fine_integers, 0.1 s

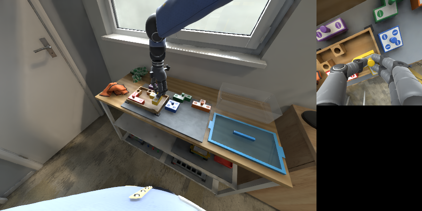R 651 152 120, -1 -1 -100, -65 -76 1, 7, tips 0 -14 176, 15 15 177, -15 16 178. Camera 135 18 544, 68 17 -71, 25 -97 0
65065,15206,12037,29339,-10899,-158,743,0,-1437,17610,1517,1526,17738,-1517,1586,17832

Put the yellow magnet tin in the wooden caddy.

68299,19449,12030,29294,-11174,-67,0,0,-392,17144,1517,849,17471,-1517,596,17444
